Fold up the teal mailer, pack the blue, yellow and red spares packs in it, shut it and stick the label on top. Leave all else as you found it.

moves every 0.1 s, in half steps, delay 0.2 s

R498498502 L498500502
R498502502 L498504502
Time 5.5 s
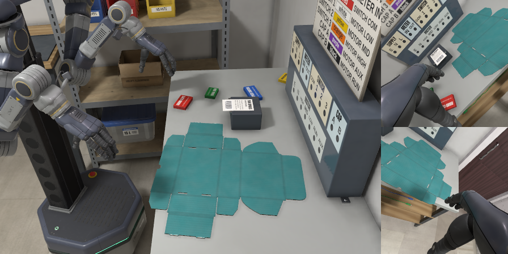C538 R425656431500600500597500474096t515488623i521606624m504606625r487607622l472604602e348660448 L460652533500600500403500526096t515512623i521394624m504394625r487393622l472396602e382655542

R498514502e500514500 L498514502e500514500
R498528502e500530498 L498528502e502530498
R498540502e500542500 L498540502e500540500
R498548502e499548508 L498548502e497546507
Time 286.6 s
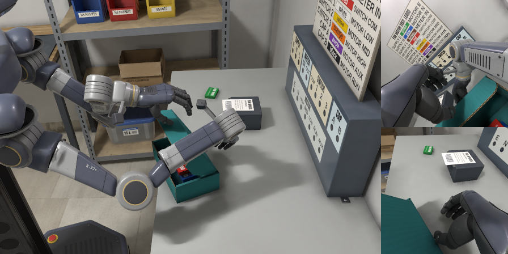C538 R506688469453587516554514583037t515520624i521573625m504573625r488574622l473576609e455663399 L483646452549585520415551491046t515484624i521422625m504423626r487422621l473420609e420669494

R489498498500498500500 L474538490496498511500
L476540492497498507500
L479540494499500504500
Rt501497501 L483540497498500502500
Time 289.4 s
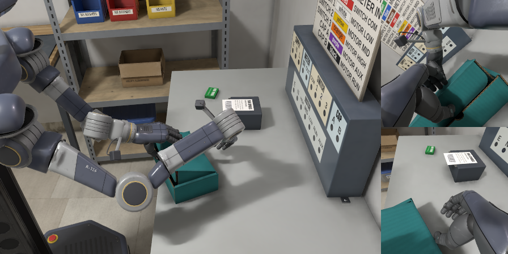C538 R505688469453587516553514584039t515519625i521573625m504573625r488574622l473576609e455664399 L475677448540590517410542489043t515481624i521422625m504423626r487422621l473420609e406685498

L482520501490502526500t499498500e506496499
Rt502497500 L490522500490500526500i499504500
Rt501500500 L496520501491500520500t499499500i499504500
Rt500501500 L496520501494500513500i499504500
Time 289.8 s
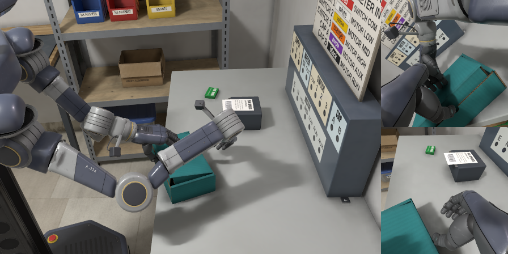C538 R505688469452587516553514584043t517515625i521573625m504573625r488574622l473576609e455664399 L472682448525596510404526487045t515482624i521421626m504422626r487422621l473420609e406685497

Rt500502500 L496520501497500509500m500501499
Rt498504500 L496520501499500506500i500504499
Rt498504500 L496514503t501501500i500505499
L496512503
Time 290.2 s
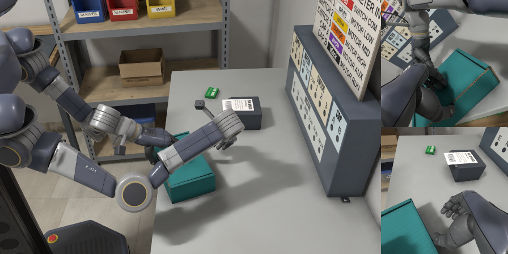C538 R505688469452587516553514584041t517517625i521573625m504573625r488574622l473576609e455664399 L471685448519598507403520486044t514482624i521422625m504423625r487422621l473420609e406685497

Lt501502500i500506500m500500501
hold
R504498501t500505500i500497501m500496500r500495500l500497500 L500512502t500496500i500506500m500503501r500504500l500505500
R528490499500504500500t500506500i500496501m500495500l500496500 L518512501t500495500m500504500l500506500
R552480497500508500500t500502500i501500500m500499500l500495500 L539510501t500499500m500504500r500505500
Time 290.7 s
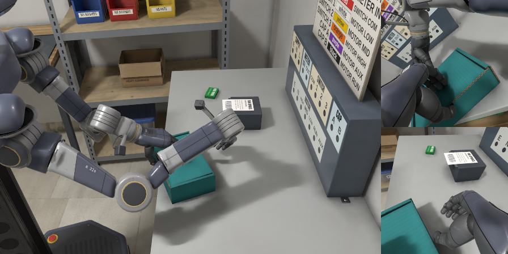C538 R505688469453587516553514584038t515520625i521573625m504573625r488574622l473576609e455664399 L471685448520598507403521486046t515483624i521422625m504423625r487422621l473420609e406686497

R551462499t500510498i500495499m500497499 L543510500i500499500m500499500r500505500l500504500
R535448502t500501500i500498500m500499500e521446516 L533508502t501484498i500505500m500502500
R514448499500500498500e515460503 L514500501502502500500i500505500r500503500
R501458496497498496500 L498488500503502493500t501486498i500504500m500501500
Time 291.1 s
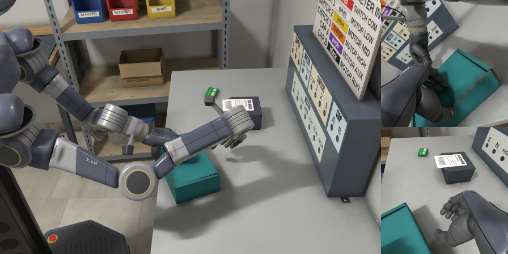C538 R514682468453586518556514582026t515528624i521568625m504569625r488569622l473571609e460653403 L478685448519598507403520486044t514486625i520426625m504428625r487428621l473427609e409683496

R493470485499494494500 L488468500505504485500t501493499m500502500r500503500l499503500
R485478474498488490500 L487450506508508476500t500505501i501499501m500500501r500498500l499498500
R479484461498482486500 L505456526511508470500
R479488463498482486500 L519472535508504474500t500504501i500499500m500499500l500497500
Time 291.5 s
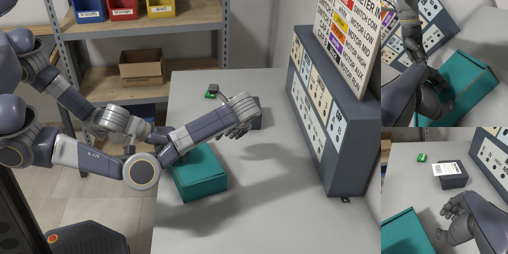C538 R515674466455588515554513583028t515525625i521568626m504568625r488569622l473571609e461651401 L478680448527596510404528489028t515472623i521430625m504430625r487431621l472429609e409683498

L512488522504502487500
R497498496
L498500502
hold
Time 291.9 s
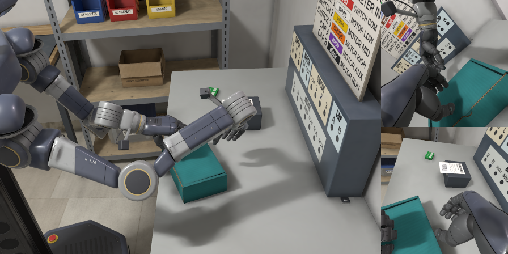C538 R513673460461591510546510588028t515525625i521568626m504568625r488569622l473571609e460652397 L481675453540591513409541494034t515478624i521429625m504429625r487428621l472426609e407685502

hold
R493498497500498498500 L499496506499500496500
R490496488499494494500 L507494515501500492500
R481494465498484488500 L528486542503502483500
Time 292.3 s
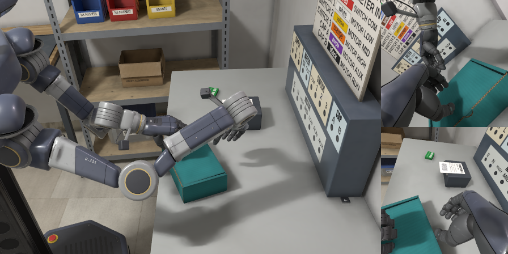C538 R513673459461592510546510588028t515525625i521568626m504568625r488569622l473571609e460652397 L482675453542590513410543494034t515478624i521429625m504429625r487428621l472426609e407685502

R473492442499474482500 L551480568505502473500
R467492429498470478500 L560480585506502466500
R466492425500470476500 L558482587504504467500
R466494423502470477500 L552488588502506467500
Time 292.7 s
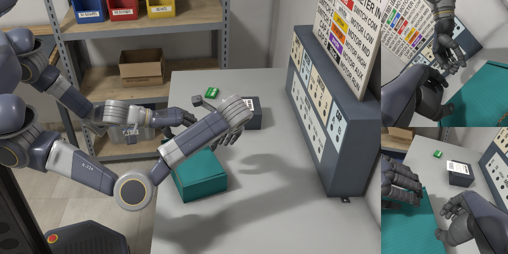C538 R509672450470595504534507594028t515525625i521568626m504568625r488569622l473571609e458654391 L490672464554583515417555496034t515478624i521428625m504429625r487428621l472426609e404688508

R468494422502470477500 L547498589500506465500
R467496421504472477500e466518447 L540516588496510466500
R468498424504474479500e466510445 L536530589490516467500
R479498453502484487500e479502465 L535544591486520470500
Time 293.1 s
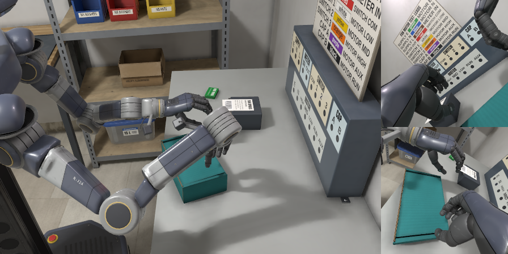C538 R503671432488599501513501599028t515525625i521568626m504568625r488569622l473571609e452659380 L503670483574566514433574500034t515478624i521428625m504429625r487428621l472426609e395693518

Re496496489 L530550586487522474500
R498500502 L516534554491516485500
L503510518497506494500
hold
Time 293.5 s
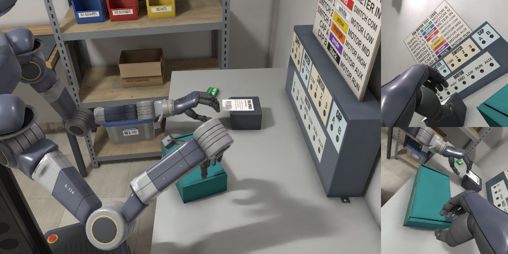C538 R500671424495600502503499600028t515525625i521568626m504568625r488569622l473571609e446661372 L511680502586551497449586502034t515478624i521428625m504429625r487428621l472426609e381699523

hold
hold
hold
R498498502500498500500
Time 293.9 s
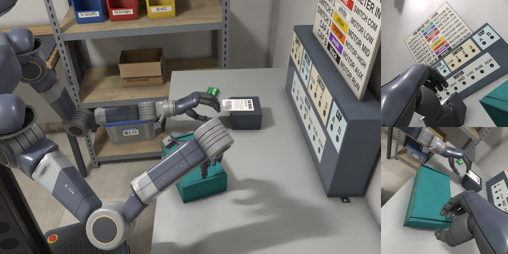C538 R500671424495600502504499600028t515525625i521568626m504568625r488569622l473571609e446661372 L511680502586550496450587502034t515478624i521428625m504429625r487428621l472426609e381699522

L496496501
hold
hold
hold
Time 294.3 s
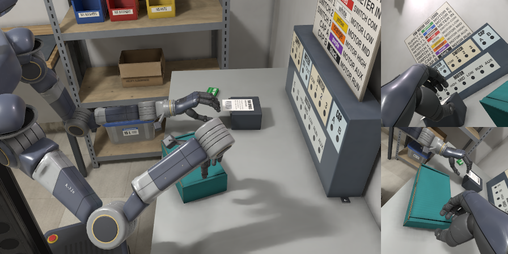C538 R500671424495600502503498600028t515525625i521568626m504568625r488569622l473571609e447661372 L511679502586550496450587502034t515478624i521428625m504429625r487428621l472426609e381699522

L504508534499500494500t500494500i500504500m500505500r500504500l500506500
L509520563500502488500
L512526569500502488500t500495500i500504500m500505500r500504500l500505500
L515520562499500492500t500495500i500504500m500505500r500504500l500505500
L519510551499500494500t500496500i500504500m500505500r500504500l500505500
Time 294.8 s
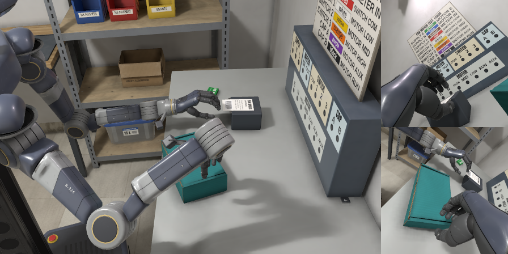C538 R500671424495600502503499600028t515525625i521568626m504568625r488569622l473571609e447661372 L513682510589545496455589502025t515473624i521432625m504433625r487432621l472431609e380700517

L522504543t500496500i500504500m500505500r500504500l500505500
L524502530t500496500i500504500m500505500r500504500l500505500
L524500522t500496500i500504500m500505500r500504500l500505500
L515498514t500495500i500504500m500505500r500504500l500505500
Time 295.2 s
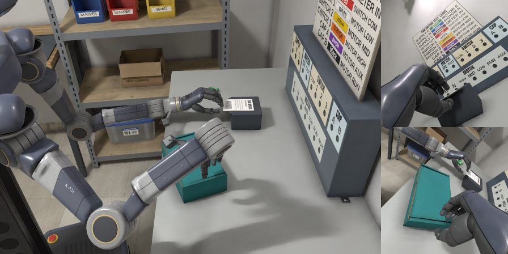C538 R500671424495600502503499600028t515525625i521568626m504568625r488569622l473571609e446661372 L517684520591542495458591502016t515468624i521436625m504438625r487436621l472436609e384698517

Lt500495500i500504500m500505500r500504500l500505500
L498500502t499495500i500505500m500505500r500504500l500505500
Lt499495500i500505500m500505500r500505500l500504500
Lt500495500i500505500m500501500r500505500
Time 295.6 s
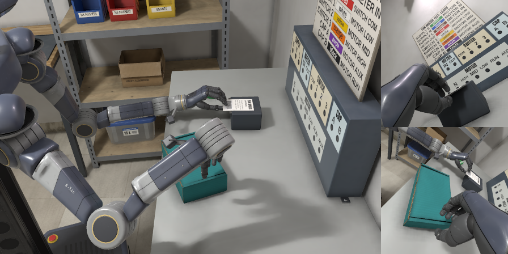C538 R500671424495600502503499600028t515525625i521568626m504568625r488569622l473571609e446661372 L521685523591542495458591502004t516462625i521442625m504445625r487441621l472444609e387697518

Lt500499499i500505500m500500499r500505500
Lt500493497i500502499m500503498r500507500l500504500
Lt501486495i500504498m501506498r500505500
Lt502480493i500507497m501507498r501502499
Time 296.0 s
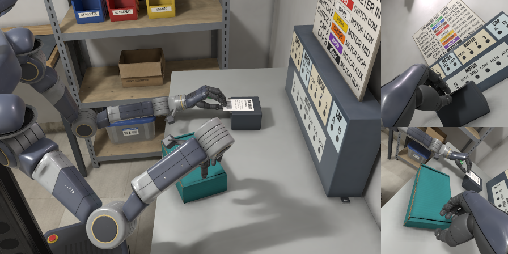C538 R500671424495600502503498600028t515525625i521568626m504568625r488569622l473571609e446661372 L521685523591542496458591502000t515461625i521447626m504446626r487448622l472447609e388697518

Lt502480493i500507497r501504498
Li499507497m500507497
Lr500504498
Lr501504498
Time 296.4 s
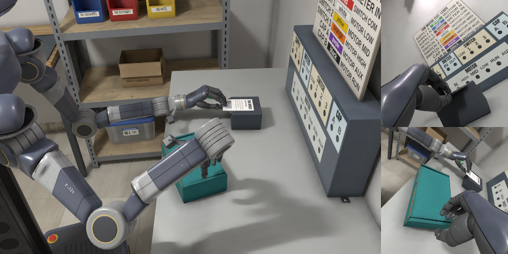C538 R500671424495600502503498600028t515525625i521568626m504568625r488569622l473571609e446661372 L520684523591542496458591502000t515459624i521447625m504446626r487449622l472450609e388697518

hold
hold
L498480502
L500456500
L499432492498500498500
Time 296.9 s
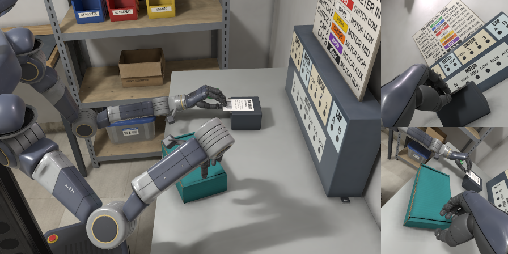C538 R500671424495600502503498600028t515525625i521568626m504568625r488569622l473571609e446661372 L521683523591542496458591503000t515458624i520447625m504447626r488449622l472450609e388697519

L496422478499500494500t501485494i500508497r500501500
L492426465499500492500
L486434454499502492500
L468452449501508496500
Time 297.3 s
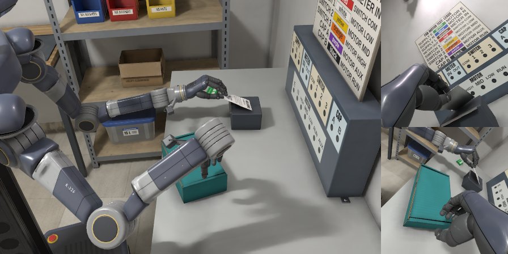C538 R500671424495600502503499600028t515525625i521568626m504568625r488569622l473571609e446661372 L520668518592539495461592502000t515457624i521446625m504448626r488452621l472450609e389695525

L446468451502514498500
L426478452500522500500
L413484447498530502500
L407490446500534502500
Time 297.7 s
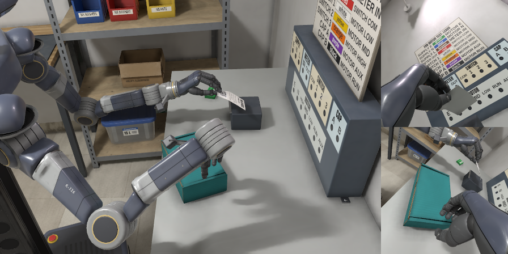C538 R500671424495600502503498600028t515525625i521568626m504568625r488569622l473571609e446661372 L510660507592537486463593506000t515457624i521446625m504448626r488452621l472450609e384693537

L407490446500536502500
L411492447501538504500
L420494449501540504500
L433494453500542502500t501486495i499510496
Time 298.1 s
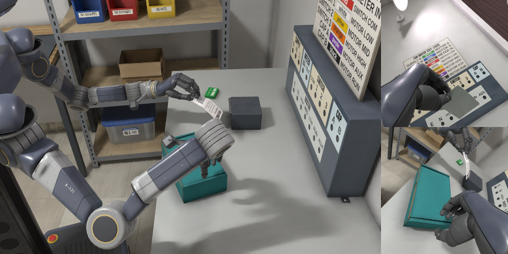C538 R500671424495600502503498600028t515525625i521568626m504568625r488569622l473571609e446661372 L490658494585539464464592515000t515457624i521446625m504448626r488452621l472450609e373687553

L447494455502542502500
L473496454502540502500
L496498456500538500500
L512502453500538500500
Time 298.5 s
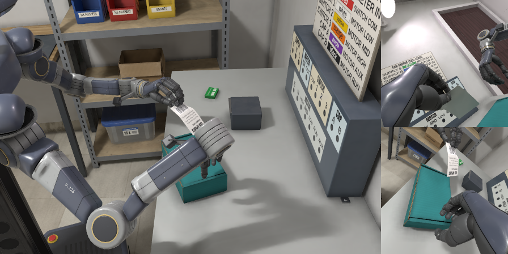C538 R500671424495600502503499600028t515525625i521568626m504568625r488569622l473571609e447661372 L479657485572541443468591525000t515457624i521446625m504448626r488452621l472450609e372680561

L521504447502538500500
L528506440502538500500
L533510435500536500500
L537514432500536500500
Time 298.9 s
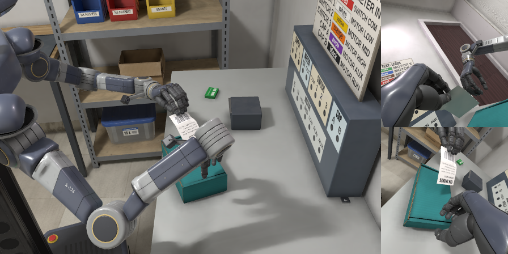C538 R500671424495600502503499600028t515525625i521568626m504568625r488569622l473571609e447661372 L483659471550542424478591535000t515457624i521446625m504448626r488452621l472450609e389673561

L539514434502534500500
L525508457500522500500
R496498501 L507502484
L498500500500500500500
